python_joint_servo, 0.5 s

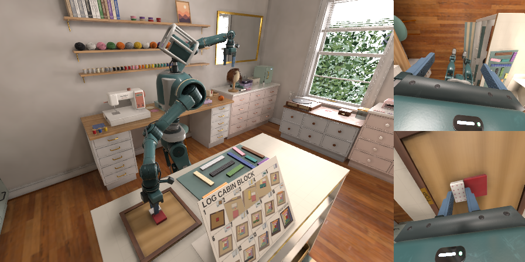R joints -57 8 96 72 -125 90 -115, -284 -579 886, -1 1 -100, 23 -97 -1, 29. L joints 141 6 -132 48 -33 104 -151, 513 117 1385, 0 0 -100, 0 -100 0, 110. Torso joints 499. Base. Camera -339 -1169 1555, 36 82 -45, 91 -41 0
right.servo_j([-0.996, 0.134, 1.672, 1.259, -2.173, 1.564, -2.009])
right.gripper.move(0.029)
left.servo_j([2.455, 0.108, -2.312, 0.840, -0.571, 1.812, -2.632])
left.gripper.move(0.110)
torso.move(0.499)
base.move(0.000, 0.000, 0.000)

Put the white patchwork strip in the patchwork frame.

right.servo_j([-0.995, 0.135, 1.669, 1.255, -2.174, 1.560, -2.011])
right.gripper.move(0.043)
